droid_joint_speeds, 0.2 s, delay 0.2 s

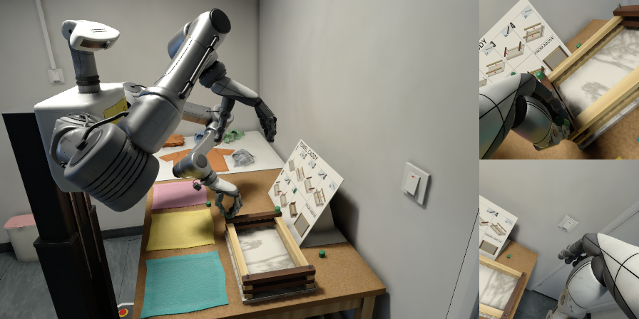R joints 73 78 -28 118 -96 101 -126, 499 -260 515, 0 0 -100, 100 0 0, 104, tips 9 -10 133, 25 112 135, 7 113 135, -11 113 131. L joints 64 37 -104 134 18 -98 122, 451 51 104, 0 3 -100, -100 -5 0, 12, tips 16 -38 133, 26 -63 135, 7 -68 135, -11 -61 132. Torso joints 785. Base. Camera 465 -1010 771, 3 92 -39, 100 -4 -2

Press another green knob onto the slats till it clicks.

[0.00, -0.01, -0.01, -0.01, -0.01, 0.00, 0.00, 0.00, 0.000, 0.000, 0.000, 0.000, 0.000, 0.000, 0.000, 0.000, 0.000, 0.000, 0.000, 0.000, -0.03, 0.00, -0.02, -0.05, -0.04, 0.04, -0.01, 1.00, 0.010, -0.041, -0.035, -0.005, 0.028, -0.017, -0.003, 0.017, -0.010, 0.000, 0.000, 0.000, 0.000, 0.000, 0.000, 0.00]
